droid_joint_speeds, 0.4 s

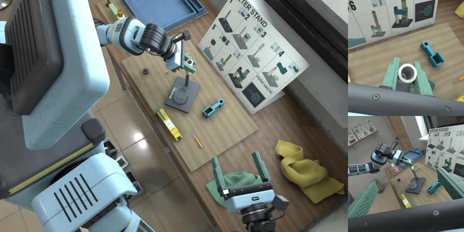R joints 15 48 40 112 -56 85 -29, 361 -387 338, 43 89 -14, 87 -45 -21, 110. L joints 68 16 -54 104 -140 80 26, 527 -23 175, 52 -44 -73, -65 -76 0, 24. Torso joints 500. Base. Camera 148 -382 965, 23 28 -93, 79 -61 1

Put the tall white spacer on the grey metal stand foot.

[0.00, 0.00, 0.00, 0.00, 0.00, 0.00, 0.00, 0.00, -0.16, 0.03, -0.09, -0.07, -0.12, -0.19, -0.03, 0.99, 0.000, 0.000, 0.000, 0.000]
